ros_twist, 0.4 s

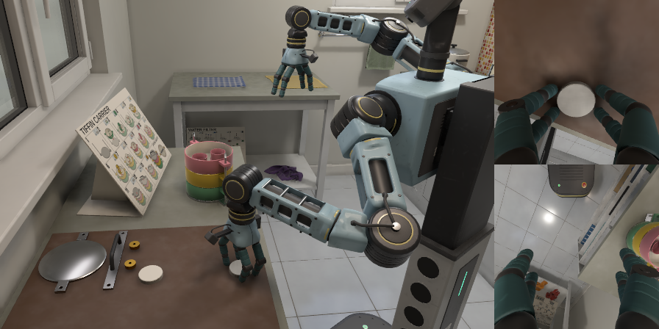R 472 47 302, 0 0 -100, 0 100 0, 112, tips 19 -66 131, 19 66 131, -19 66 131, -19 -66 131. L 142 505 22, 0 0 -100, 100 -4 0, 50, tips 18 33 131, 19 -33 131, -19 -33 131, -19 33 131. Base. Camera -422 944 636, 70 -56 -44, -61 -79 2

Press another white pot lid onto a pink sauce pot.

right_twist: {linear: {x: 0.000, y: 0.000, z: 0.000}, angular: {x: 0.00, y: 0.00, z: 0.00}}
right_gripper: {position: 0.112}
right_thumb: {thumb_x: 0.000, thumb_y: 0.000, thumb_z: 0.000}
right_index: {index_x: 0.000, index_y: 0.000, index_z: 0.000}
right_middle: {middle_x: 0.000, middle_y: 0.000, middle_z: 0.000}
right_ring: {ring_x: 0.000, ring_y: 0.000, ring_z: 0.000}
left_twist: {linear: {x: 0.000, y: 0.000, z: 0.000}, angular: {x: 0.00, y: 0.00, z: 0.00}}
left_gripper: {position: 0.020}
left_thumb: {thumb_x: 0.000, thumb_y: -0.051, thumb_z: -0.017}
left_index: {index_x: 0.000, index_y: 0.075, index_z: -0.027}
left_middle: {middle_x: 0.000, middle_y: 0.074, middle_z: -0.027}
left_ring: {ring_x: 0.000, ring_y: -0.074, ring_z: -0.027}
cmd_vel: {linear: {x: 0.000, y: 0.000}, angular: {z: 0.000}}
